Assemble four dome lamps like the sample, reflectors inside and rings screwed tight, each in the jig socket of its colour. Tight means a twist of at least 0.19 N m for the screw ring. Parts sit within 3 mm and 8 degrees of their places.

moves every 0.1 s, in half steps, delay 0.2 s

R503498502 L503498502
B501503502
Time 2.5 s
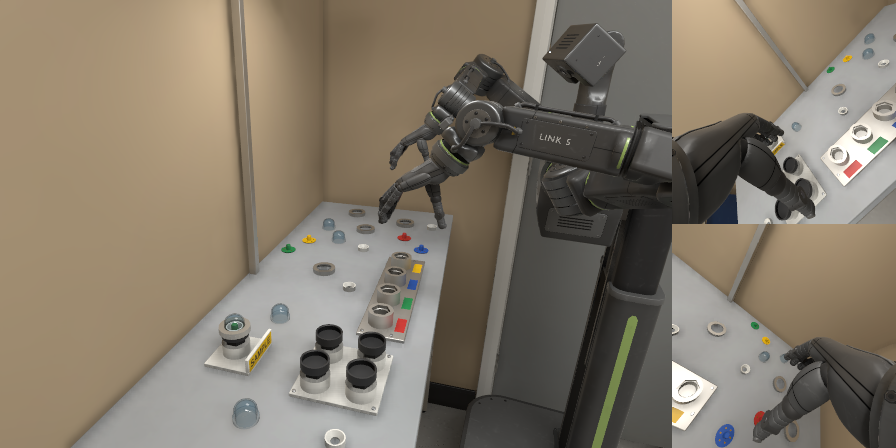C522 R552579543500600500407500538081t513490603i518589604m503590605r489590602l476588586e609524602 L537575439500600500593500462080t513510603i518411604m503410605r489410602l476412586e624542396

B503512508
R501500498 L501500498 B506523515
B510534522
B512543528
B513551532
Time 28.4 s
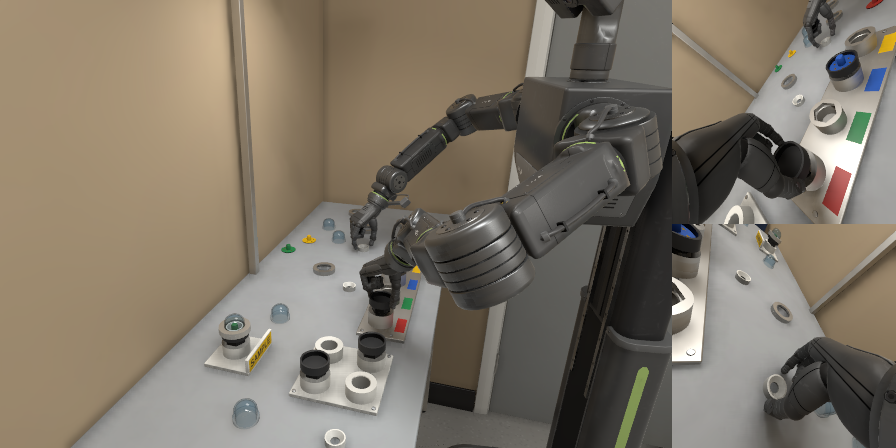C522 R523636549500600500413500450025t513513605i513565605m506537562r492533555l482532550e597551588 L527625455500600500570500429030t513490605i513434605m505462552r491465547l482465543e544558366

hold
hold
Rt500503500i500498500 Lt501488499i501512499r500499500
R501498498t500509500i500492500 Lt500496500i500504500
Rt500512500i500489501 Lt500501500i500499500r500501500
Rt500504499i500495500 Lt500501500i500499500r500501500
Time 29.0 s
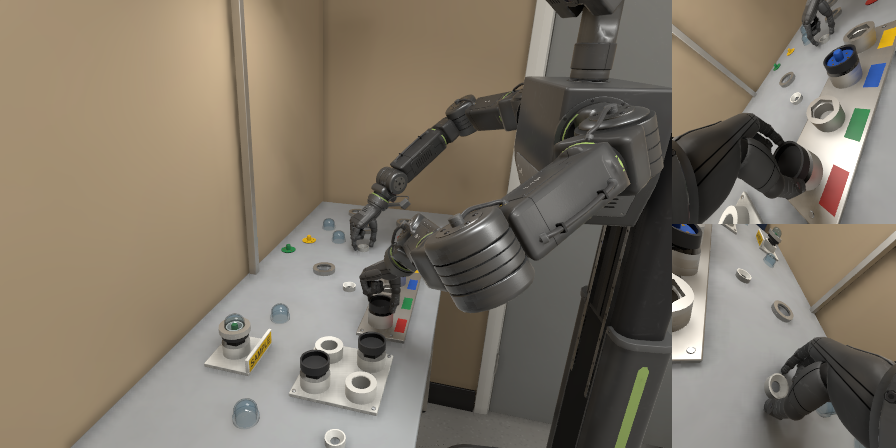C522 R523637549500600500413500450024t513514605i513564605m506537562r492533555l482532550e597551588 L527627455500600500570500429030t513490605i513434605m505462552r491465547l482465543e544559366

Rt501505499i501495499m500500499l501500499 Lt500502500i500498500
R501496498t501511497i502490497m500500497r500500498l501501498 L501496498t500502500i500498500
R504482491500498500500t501515496i502487496 L501478496t500506500i500494500m500501502r500500501l500500501
R509464482500496500500t501515496m500500497r500500497l501500498 L497460490t500504500m500501505r500501503
R515452459500494500500t501516496i501485496m500500497l500500498 L482454467t500502500m500502506r500499504l500501503
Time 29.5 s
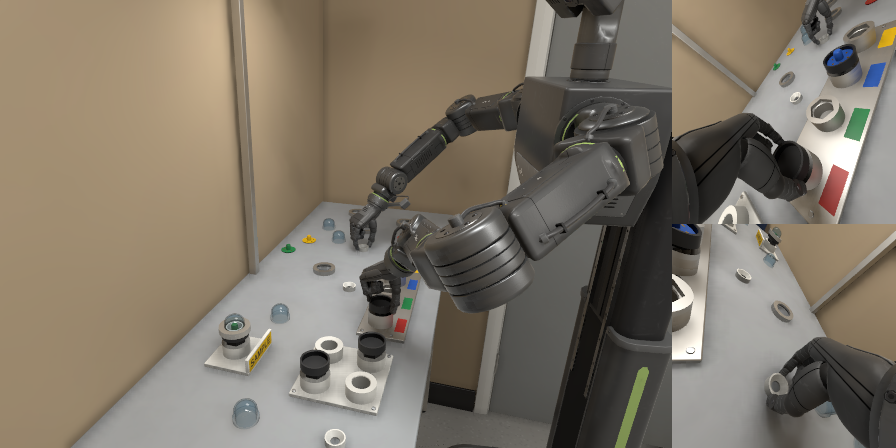C522 R522637549500600500413500450015t513520605i513558605m506537561r492533555l482533549e597551588 L527627455500600500570500429034t512493605i513431605m505462552r491465547l482465543e544559366

R523448435500490500500r500500498 L464460441m500501506r500501505l501503504
R531448408500486500500m500500497r500500498l500500498 L444470411m500500505l501502505
R537448393501484498500r500500498 L431478394r500501503l500500503e550448435
R540452383500484500500 L427486384m500500502l500500502e552446439
R542456379500482500500m500500498r500500498l500501498 L427490384r500500502
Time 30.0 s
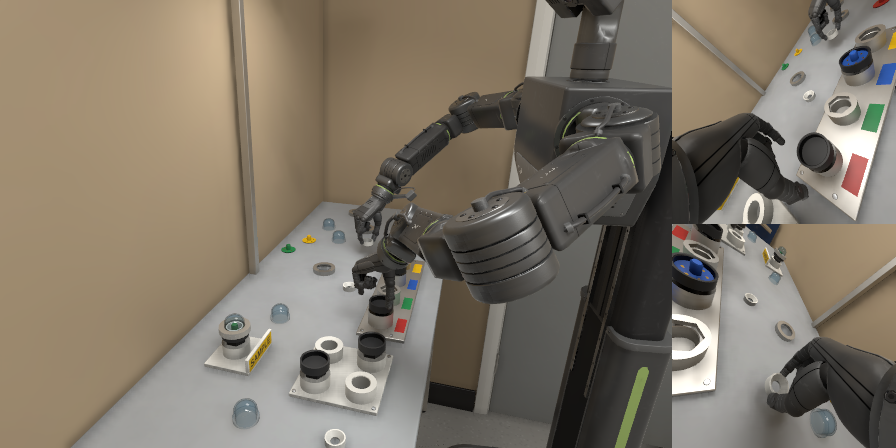C522 R526628539500600500416500445014t513521604i512558605m506537557r492533551l482533546e599549589 L521619447500600500570500429039t512496605i513426605m505464560r492466552l482468547e548552359

R540464383500482500500 L428496389m500500501l500500501
R539470390500484500500 L433500398500498500500l500500501
R534478401498486499500m500501498r499501499l500501499 L441504409r500500501
R530486415498488499500e451518476 L450506423
R526494432498490499500e457516478 L461508439
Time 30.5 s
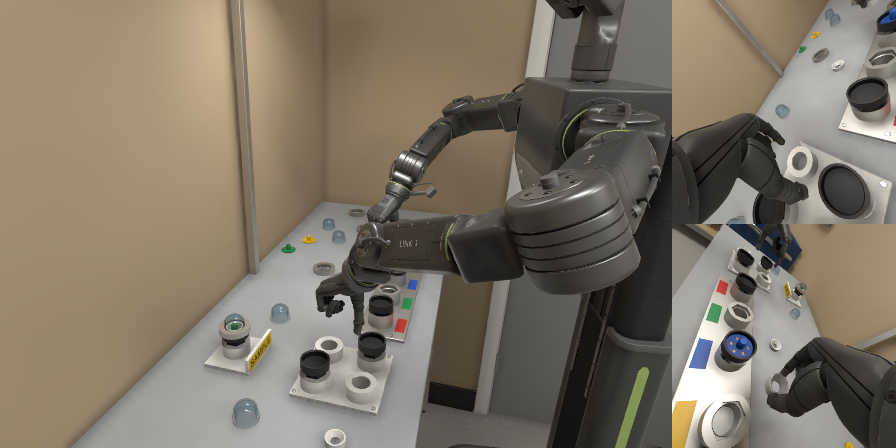C522 R534619514500600501424500435014t513521604i512558605m506537554r492533549l482534544e593552587 L505617422500600500570500429039t512496605i513426605m505463562r492466555l482467549e558543348

R519500447500492500500 L470510453
R513504465r500501499 L481508469
R511504478 L489506482
R507502490497498500500 L497502490499500502500
hold
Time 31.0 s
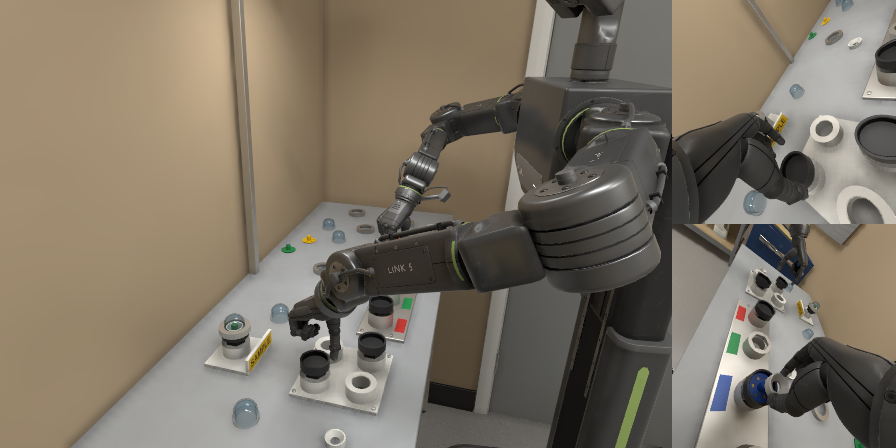C522 R539618499500600501429501430015t513521604i512558605m506538553r491534548l482535543e584556582 L496620409501600500571500429039t512496605i513426605m505463562r492466556l482467550e560541347

hold
hold
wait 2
R502500501 L503500502
R500500503 L502500504
hold
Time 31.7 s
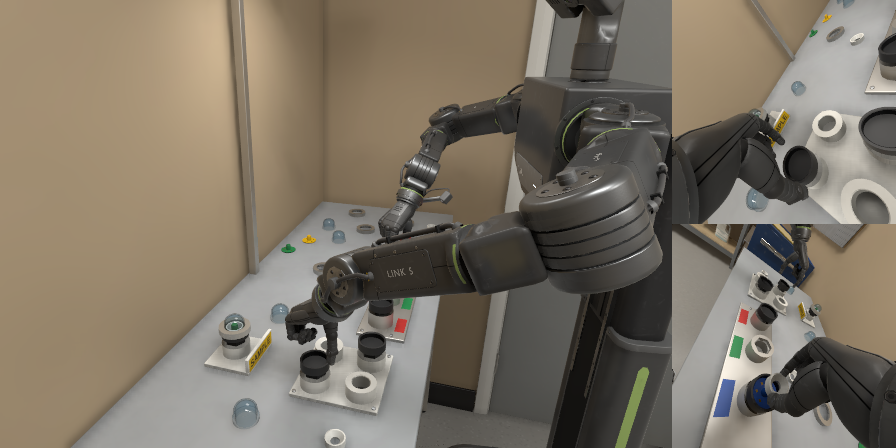C522 R539618497500600500429500429015t513521604i512558605m506538553r491535547l482535543e584556582 L495620407500600500571500429039t512496605i513426605m505463562r492466556l482467550e560541346

hold
R502498501502500501500
hold
hold
R504508501 L502510501
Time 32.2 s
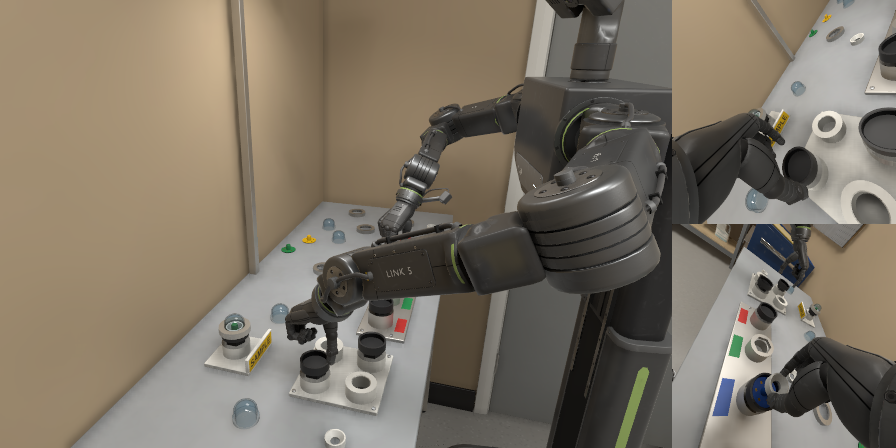C522 R539618498500600500429500429015t513521604i512558605m506538553r491535547l482535543e584556582 L495620408500600500571500429039t512496605i513426605m505463562r492466556l482467550e560541347

R506516502 L499522502
R506522502 L499530502
R504522501t500515496r500501499 L499530502
R503516500 L500522500
R502512501 L502516501
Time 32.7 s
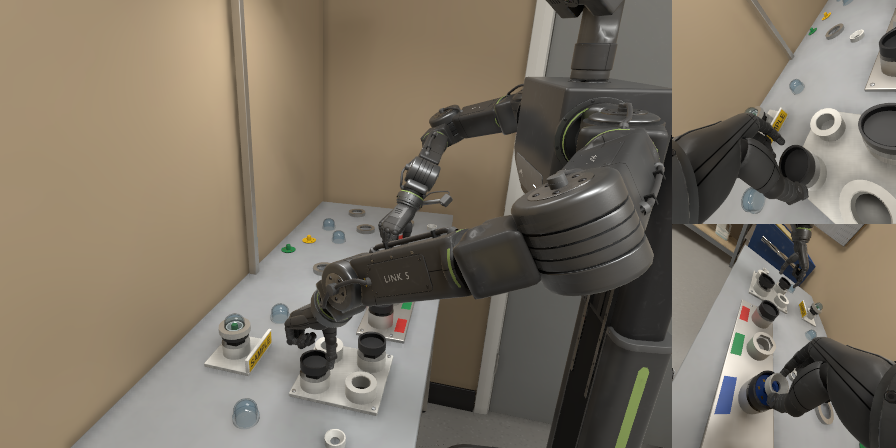C522 R540620498500600500429500429015t513521604i512558605m506538553r491535547l482535543e584557582 L495623408500600500571500429039t512496605i513426605m505463562r492466556l482467550e559543348

hold
hold
hold
Rt501511497i502488497 Lt500499500i500503500
R502498501t500504499i501496499 Lt500493500i500508500
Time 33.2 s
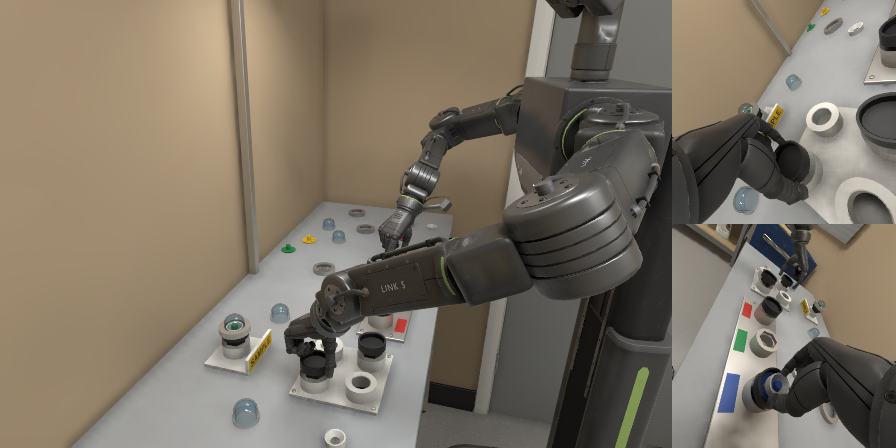C522 R540623498500600500429500429015t512521604i512558605m506538553r492536547l482535543e584559581 L495627408500600500571500429039t512496605i513426605m505463562r492466556l482467550e558544349

Rt500499500i500501500 Lt500490500i500512500
Rt500499500 Lt500490500i500512500
R503498500t500498500i500502500 Lt500502500i500503500
R503494500t500498500i500502500 L503494500t501496499i501506499m500500499r500500499
R503478502t500495500i500505500m500500501r500499501l500500501 L503474500t501489499i502511498m500500497r500500497l501500498
R504462508500502500500i500503500m500499505r500498503l500499503 L503450502t501484499i502513498
